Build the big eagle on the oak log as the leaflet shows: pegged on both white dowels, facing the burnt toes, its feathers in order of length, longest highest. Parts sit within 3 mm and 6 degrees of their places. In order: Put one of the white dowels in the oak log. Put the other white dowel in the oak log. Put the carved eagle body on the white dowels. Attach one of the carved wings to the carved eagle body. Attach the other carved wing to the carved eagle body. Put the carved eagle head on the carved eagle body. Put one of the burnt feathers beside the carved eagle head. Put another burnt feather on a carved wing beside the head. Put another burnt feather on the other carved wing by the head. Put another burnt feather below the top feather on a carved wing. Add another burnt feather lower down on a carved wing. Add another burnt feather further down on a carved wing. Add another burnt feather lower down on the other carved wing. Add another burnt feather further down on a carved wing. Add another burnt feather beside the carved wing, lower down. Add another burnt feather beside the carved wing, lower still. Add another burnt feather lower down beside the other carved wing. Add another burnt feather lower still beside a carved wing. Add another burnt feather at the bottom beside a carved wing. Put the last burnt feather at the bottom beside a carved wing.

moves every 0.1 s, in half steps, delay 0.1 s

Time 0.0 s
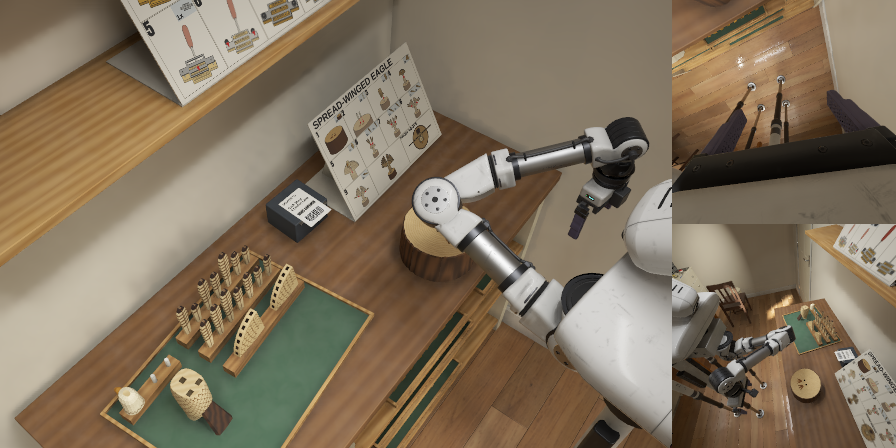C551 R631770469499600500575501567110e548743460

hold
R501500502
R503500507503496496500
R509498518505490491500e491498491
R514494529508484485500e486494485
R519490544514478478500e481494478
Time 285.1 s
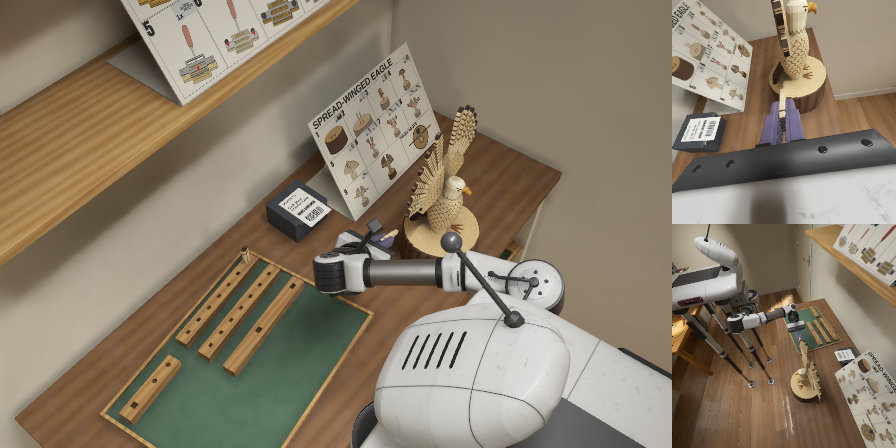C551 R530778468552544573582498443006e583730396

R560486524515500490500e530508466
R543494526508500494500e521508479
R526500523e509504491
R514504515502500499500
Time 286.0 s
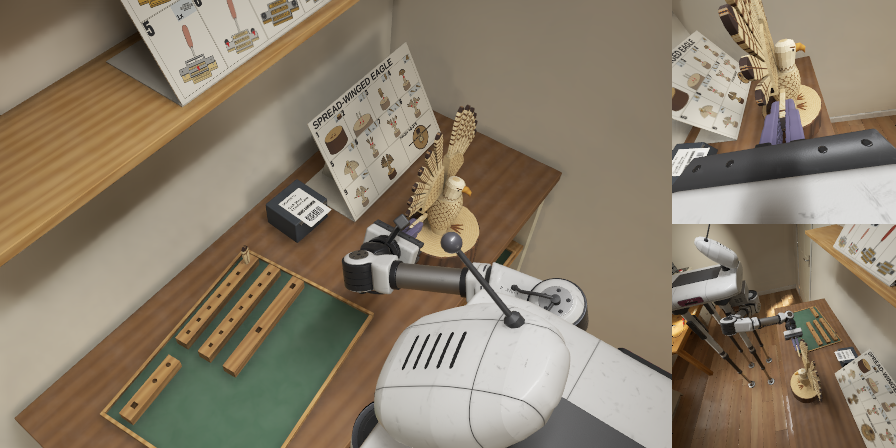C551 R541777474554536576582498443006e587732391

R495504503484500512500
R493506503477500517500
R490506502475500518500
R490506502474498519500
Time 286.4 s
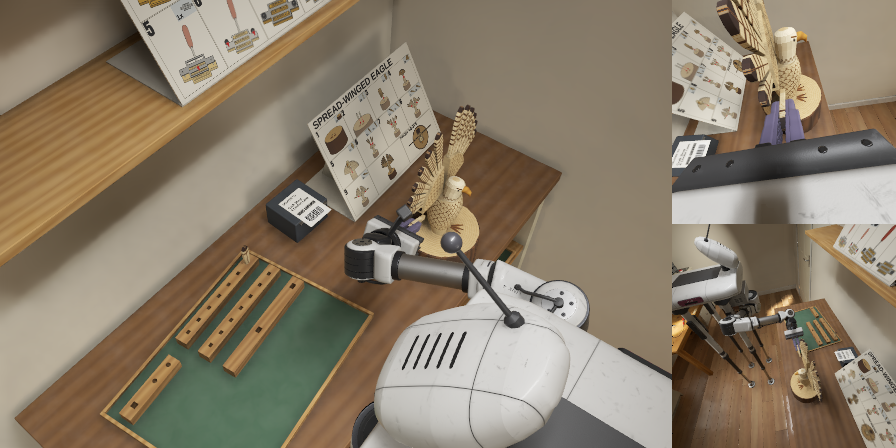C551 R539778475550551570582498443006e588733390

R490506502474498519500
R490504502473500517500
R488504503473500517500
R491504504480500514500
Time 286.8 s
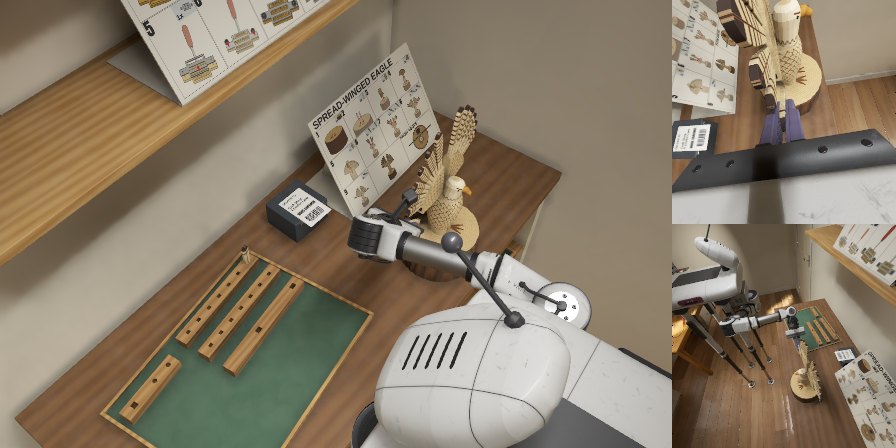C551 R537779475542569559582498443006e588734391

R495504504490500507500
R500500504
R503500505
hold
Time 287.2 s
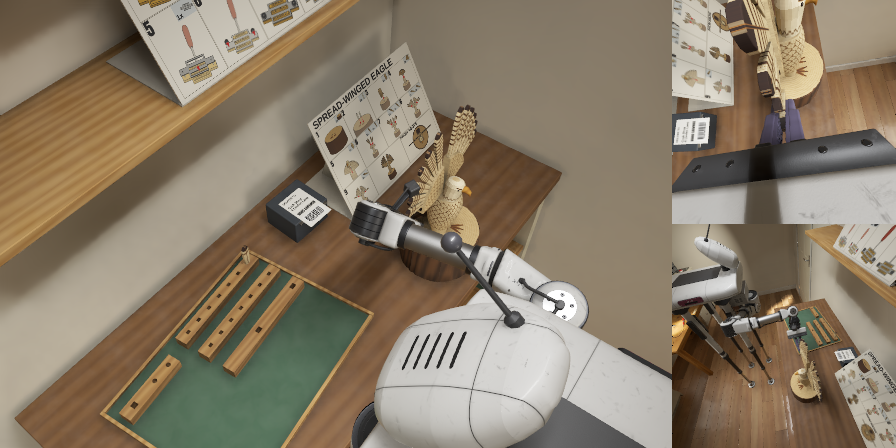C551 R537779476540573555582498443006e588735392

R503502505
R503502505
R504502505
R504502505
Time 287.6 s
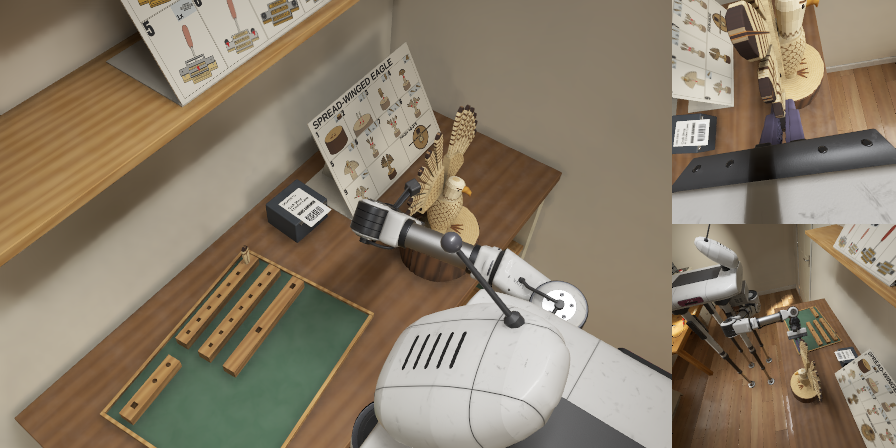C551 R538779477540573555582498443006e588735392

R505502506
R503502507
R503502507
R506502508
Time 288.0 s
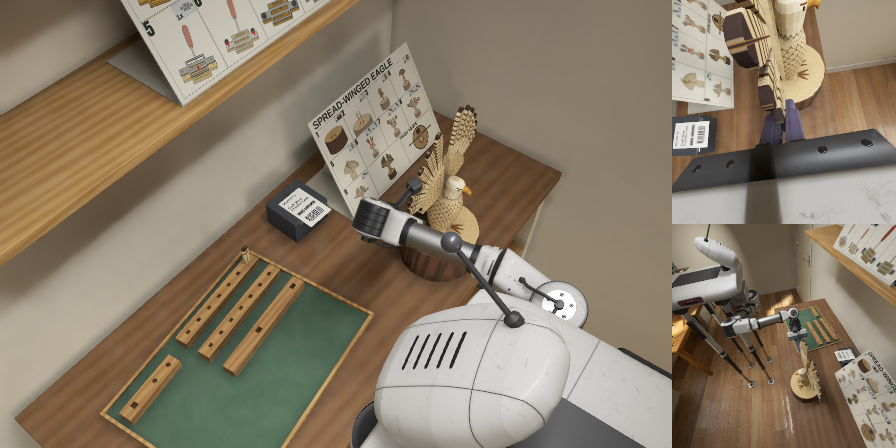C551 R538780479540573555582498443006e588735392

R506502508
R505502506
R504502505
R504500505
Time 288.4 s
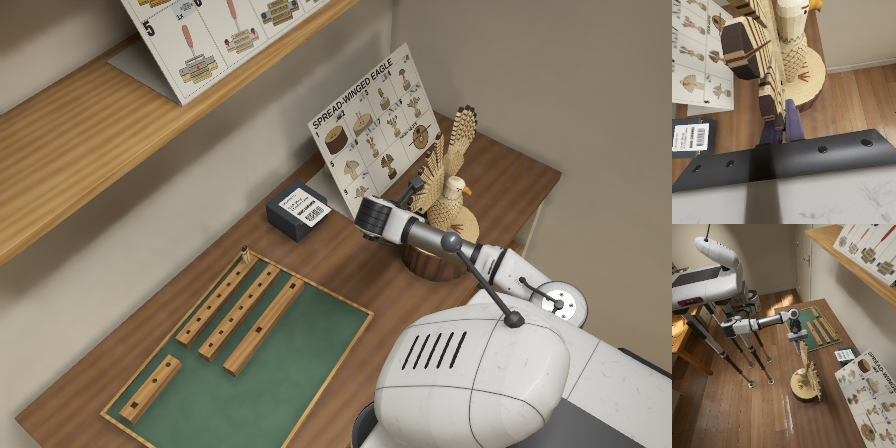C551 R540780480540573555583498444006e588736392

R504500505
R503502505
R502502504
R502500504
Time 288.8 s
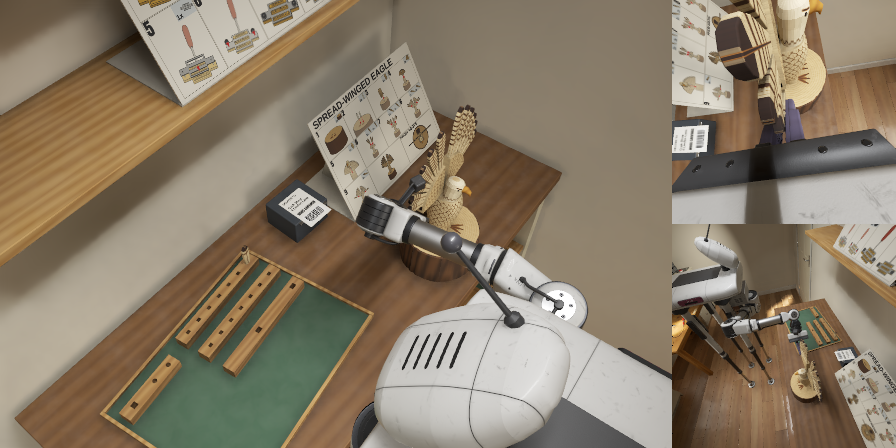C551 R540780481540573555582498444006e588736392

R502500504
R502500504
hold
hold
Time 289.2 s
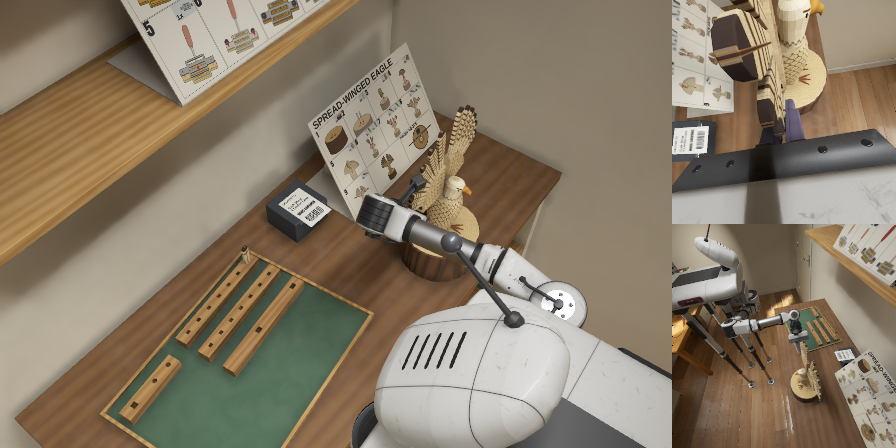C551 R541780482540573555582498443006e588736393

hold
R496498491
R490496483
R483492475
R481492469e501498497
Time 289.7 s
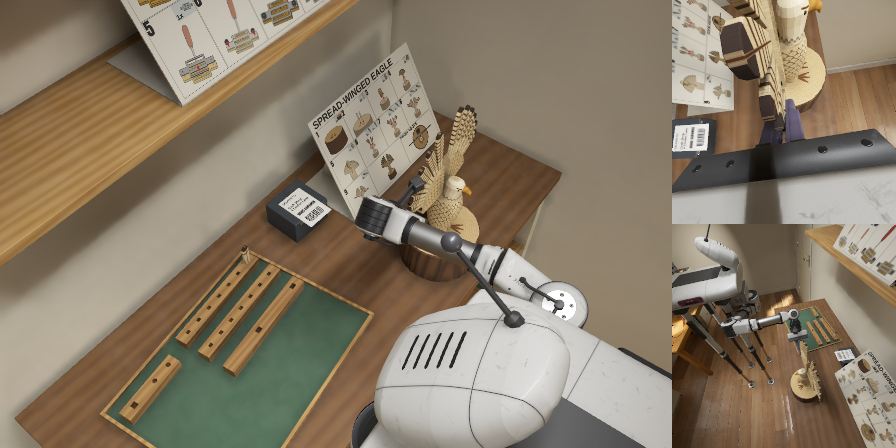C551 R538779478540573556583498444006e588735392

R493494470
R509498476
R517498485
R515500490
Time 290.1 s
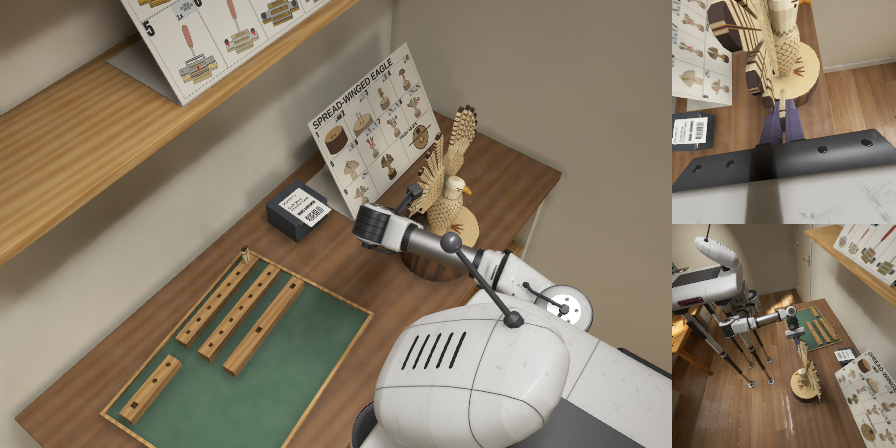C551 R539779473540573556583498444006e590735389

hold
hold
R500500500
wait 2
R500498500504500498500
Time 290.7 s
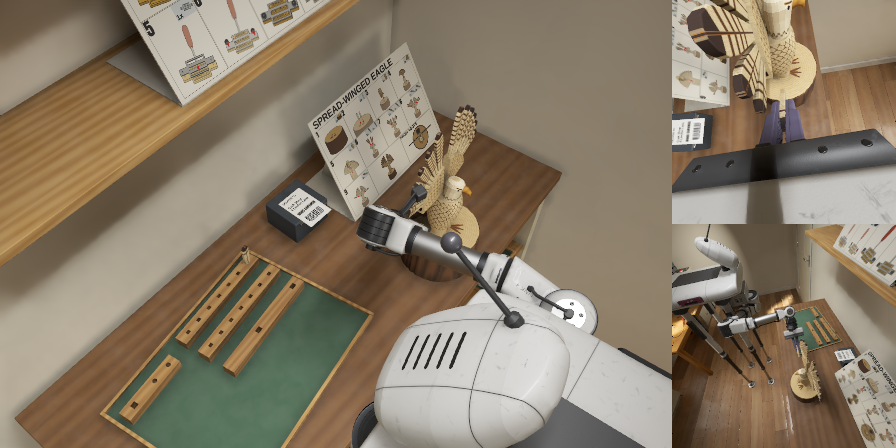C551 R540779473540573555582498443006e591735388

R500498500508500494500
R499496498514500491500
R499494498520500486500
R499490498526500481500
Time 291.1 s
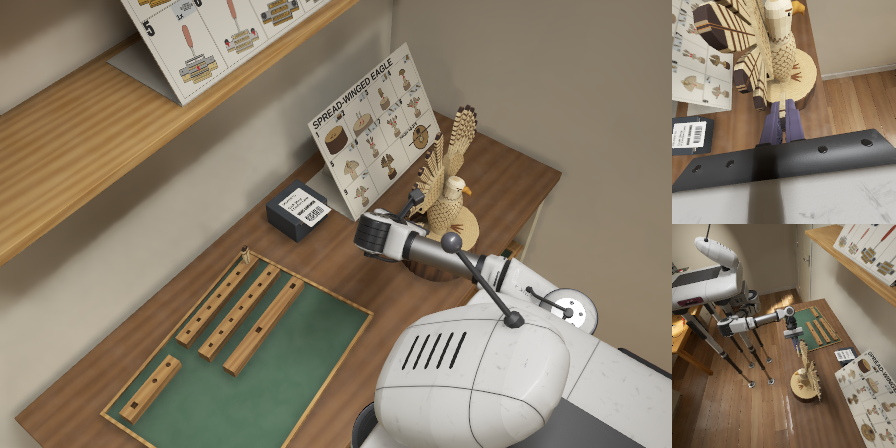C551 R540778473545563563582498443006e590733388

R499488498532500478500
R497490499532500478500e489490510
R497494499528500480500e489496514
R498496501522500485500
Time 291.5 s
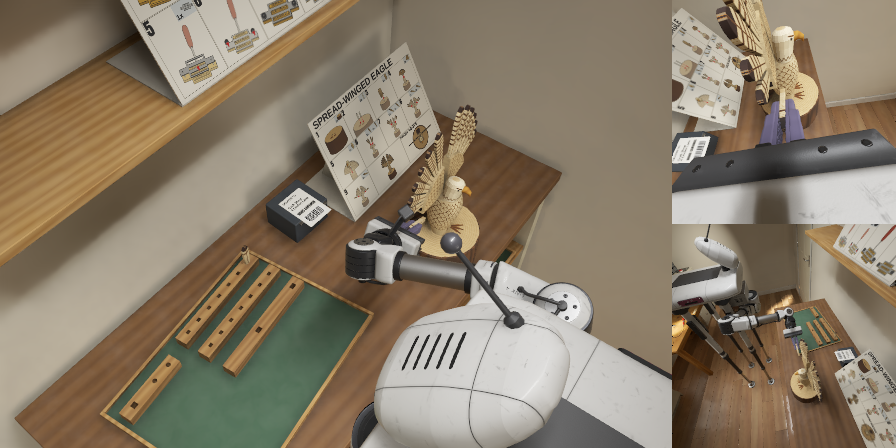C551 R540776472552543574582498443006e588731389

R501498502515500490500
R505500506508500494500
R507504510
R506502508
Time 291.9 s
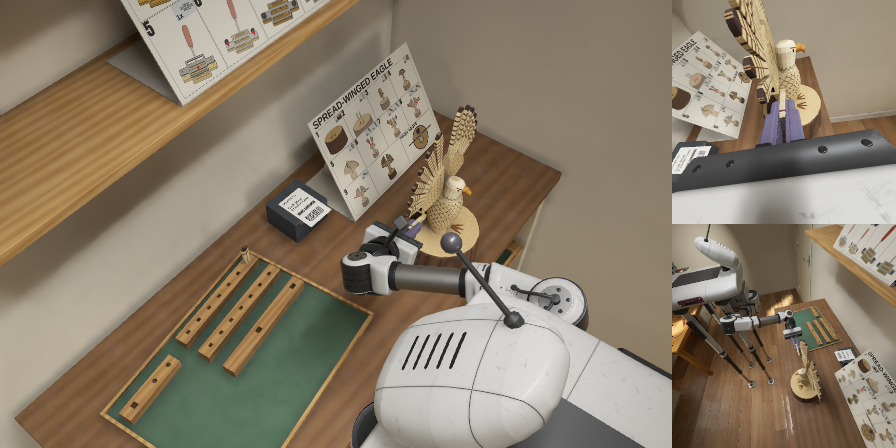C551 R540776473554535577582498443006e587731391

hold
hold
hold
R496500502
R494500505
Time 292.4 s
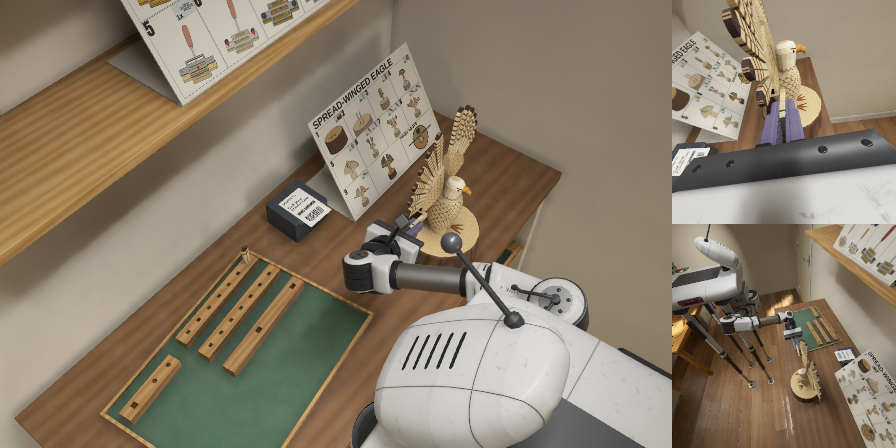C551 R541776474554535577582498443006e587731391

R493502508
R491502509
R490500507
R490500507501498502500
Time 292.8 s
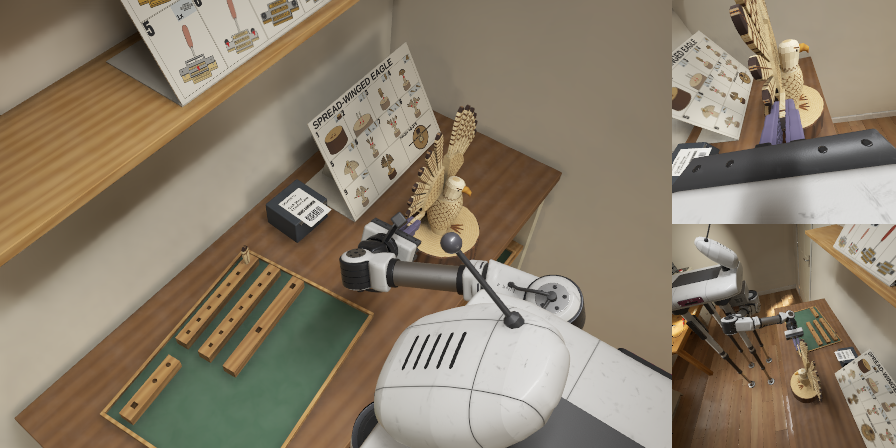C551 R539776475554535577582498443006e586731393

R492500506
R494500507
R498500505
R500502504
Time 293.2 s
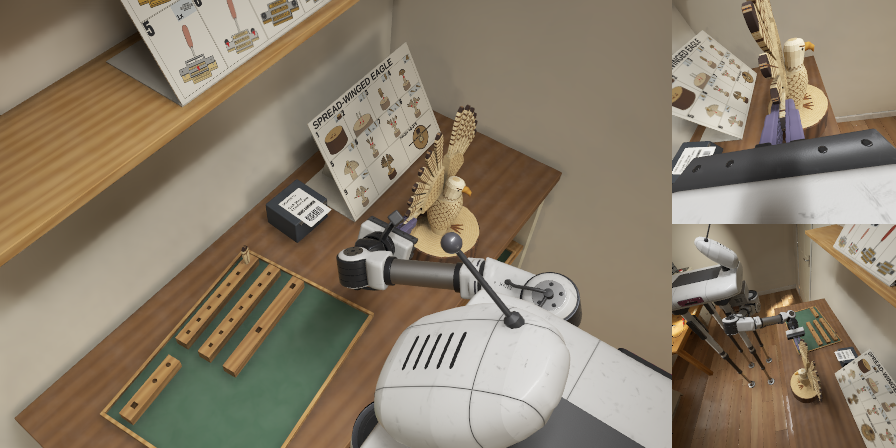C551 R538776477553535577583499444006e585731394

R503502505
R503502505
R503502505
R503500505
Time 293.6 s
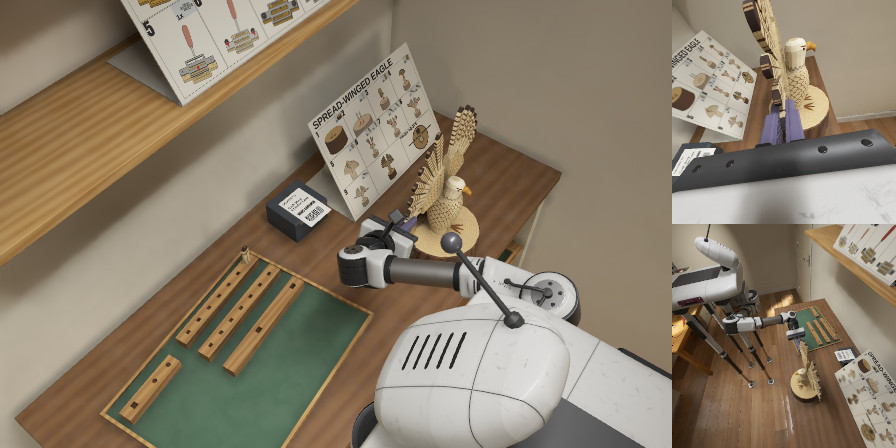C551 R538777478553535577583499444006e585732394

R504500505
R505502506
R505502506
R503502507
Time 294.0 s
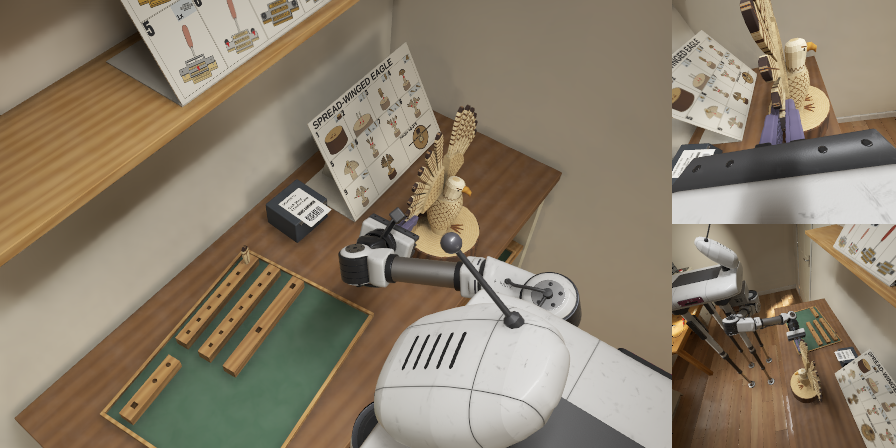C551 R539777479553535577583499444006e585732394

R505502506
R506502508
R506502508
R503502507
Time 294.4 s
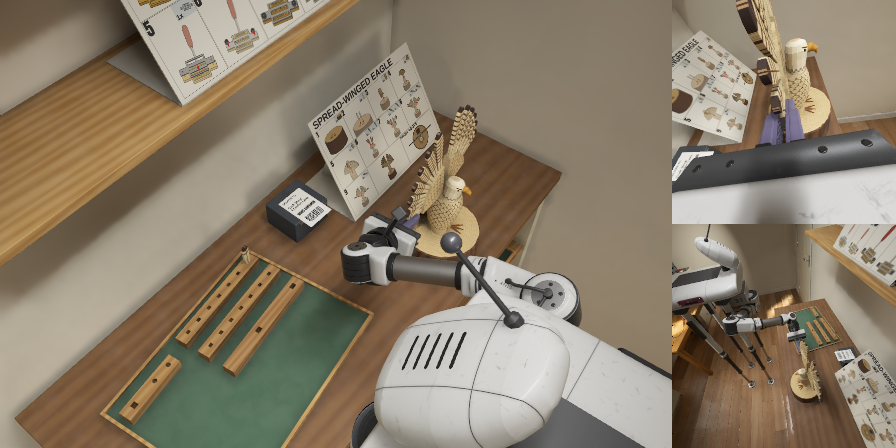C551 R540777481553535577583499444006e585732394

R503502505
R504502505
hold
R504502505
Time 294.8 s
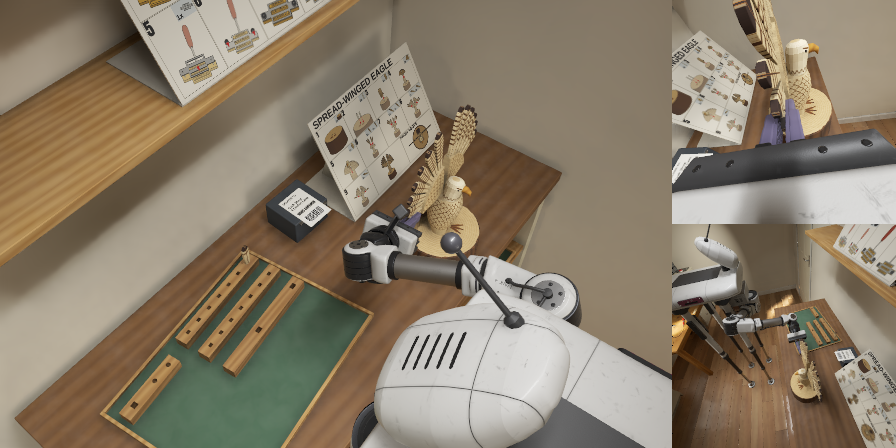C551 R541778481553535577583499444006e585732394

hold
R503502507
hold
R500502500
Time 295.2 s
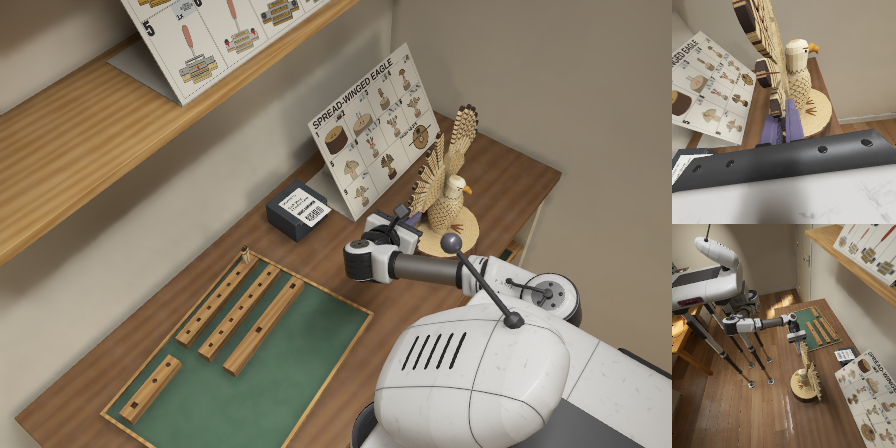C551 R541777482553535577583499444006e585732394

hold
hold
hold
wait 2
R500502500500500500522
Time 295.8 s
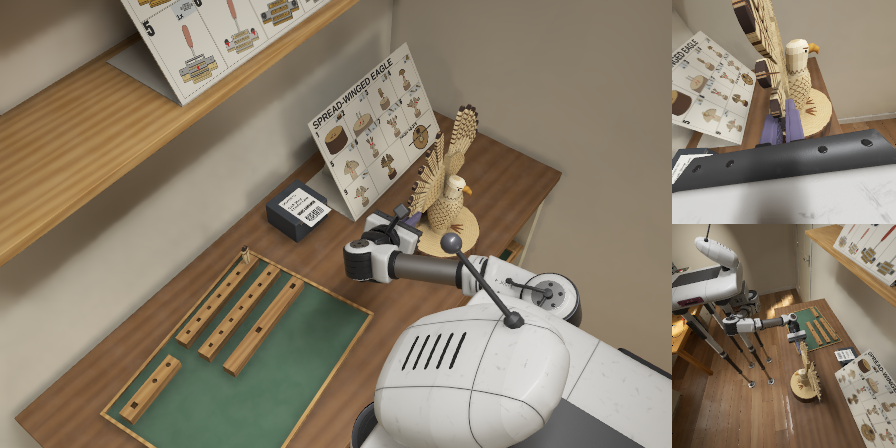C551 R541778482553535577583499444006e585732394

hold
hold
hold
hold
hold
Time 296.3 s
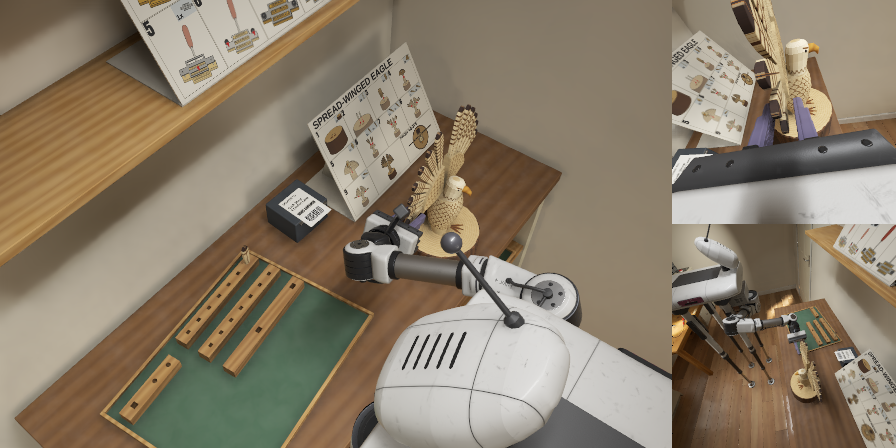C551 R541778482553535577583499444028e585732394

hold
R495496494
R488492484
R477488471500502504500
R467488463501504511500
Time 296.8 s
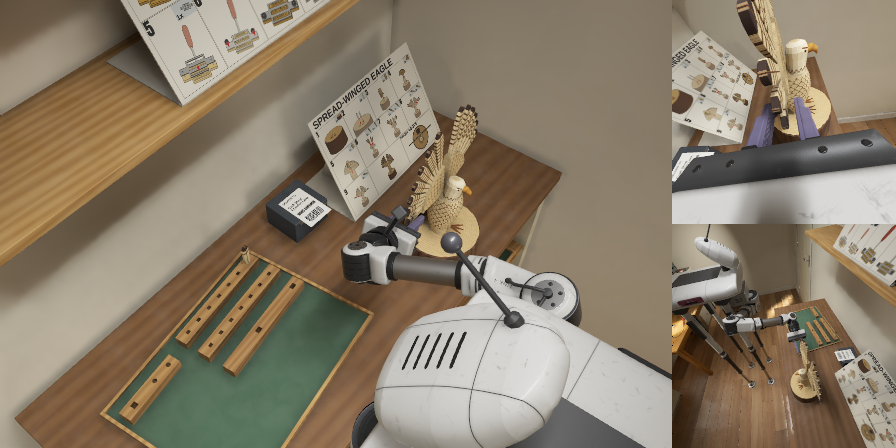C551 R538777479553536577582500443028e585731394

R452494465506512526500
R443506474509518542500
R434518487512528558500e474536548
R430526498515536568500e461512548
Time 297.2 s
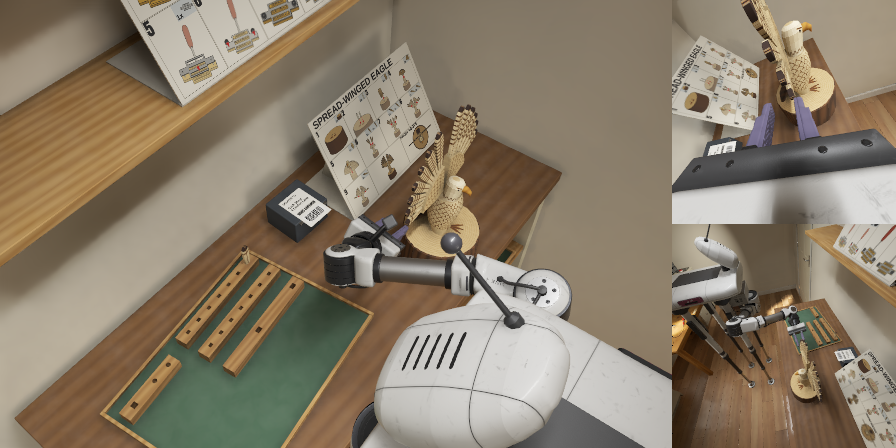C551 R527777473551546573571525434028e582736400

R421530507515542573500e448496549
R416530514515544573500e444498549
R411532518512550572500e441510553
R412532520511554570500e439510549
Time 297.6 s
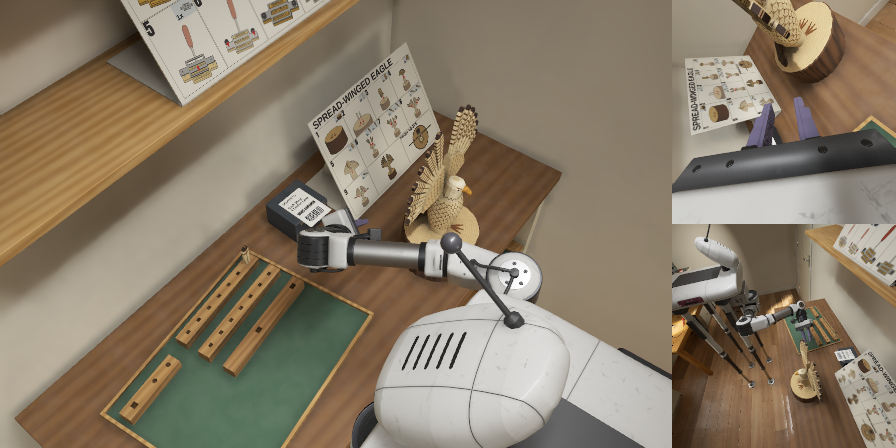C551 R508784476543567560517560422028e570737411

R411532522509556566500e437512545
R411532522506558564500e437512541
R413532522504562560500e437526541
R412530520503566558500e437516535
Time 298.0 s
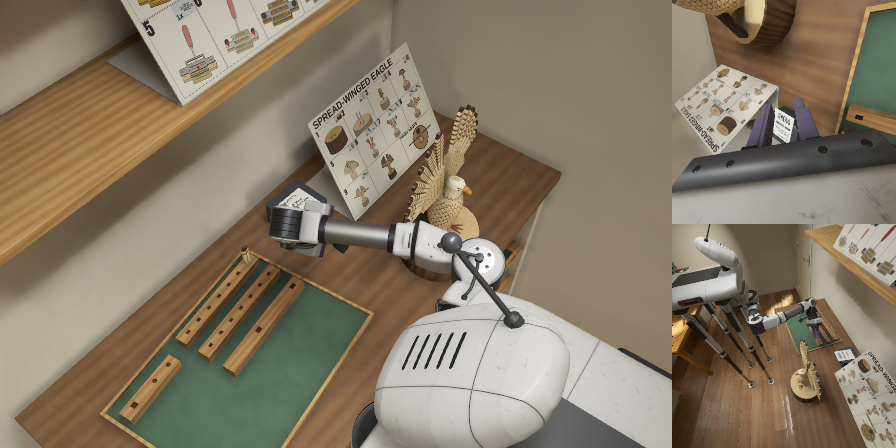C551 R492790480534581548463559428028e556740420

R414530519502568555500e436522533
R414528519498570552500
R414532519495574549500
R414532519493576545500
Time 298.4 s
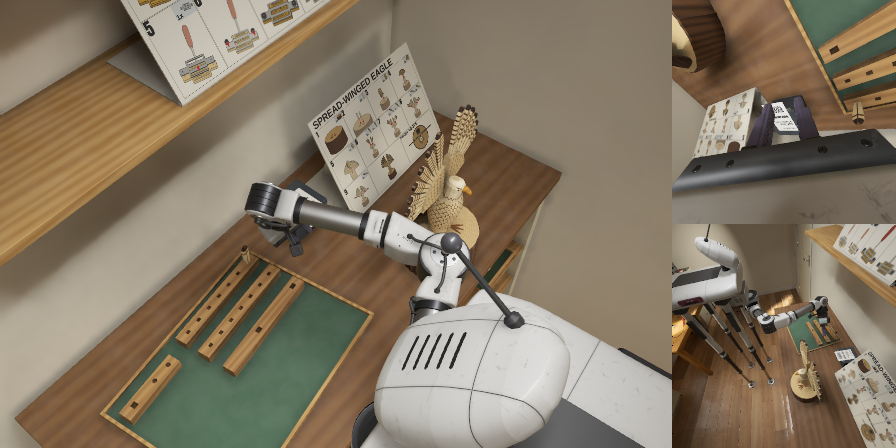C551 R471797484521593529411530466028e543747427

R414530519490576540500
R412530520489578536500
R414528519486576531500
R420528518484572527500
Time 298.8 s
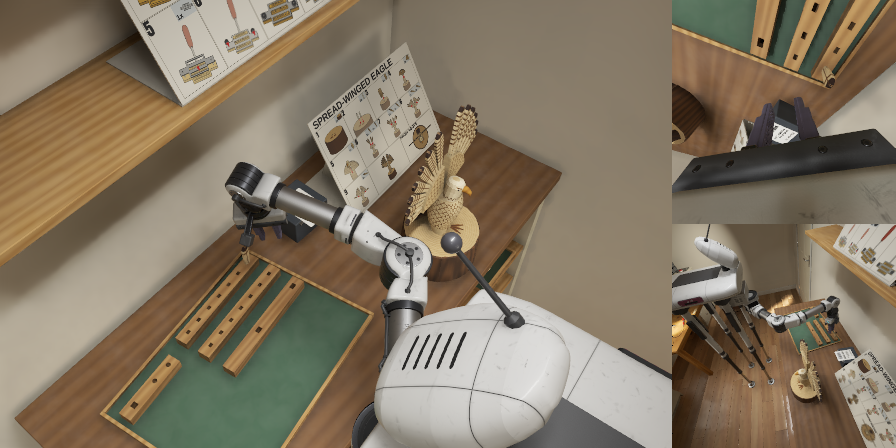C551 R453803488508599512402506518028e525755431

R432524515485562520500
R446526512487552515500
R460526508492536511500
R474530506494524507500
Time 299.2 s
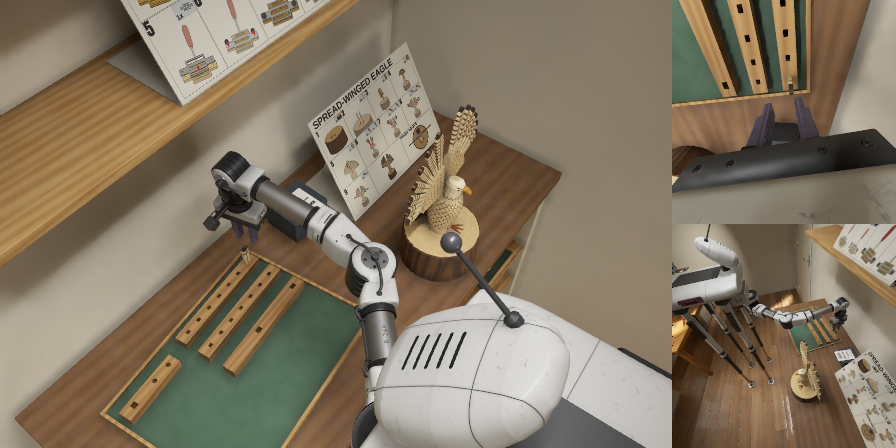C551 R443809491500600502413500549028e512759432

R486526502497512504500
R496520502
hold
hold
